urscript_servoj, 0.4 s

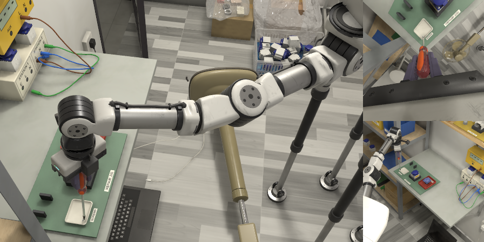R joints -24 93 62 31 -67 -99 -124, 961 129 216, 14 0 -99, -85 -51 -12, 22. Torso joints 679. Base. Camera 883 662 1066, -18 -59 -79, -96 29 0
servoj([-0.4233, 1.6303, 1.0855, 0.5326, -1.1616, -1.7229, -2.1682])
rq_move(203)
set_torso([0.679])
set_base([0.000, 0.000, 0.0000])

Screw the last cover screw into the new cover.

servoj([-0.3944, 1.6447, 1.0738, 0.5418, -1.1518, -1.7250, -2.2036])
rq_move(254)
set_base([0.000, 0.000, 0.0001])
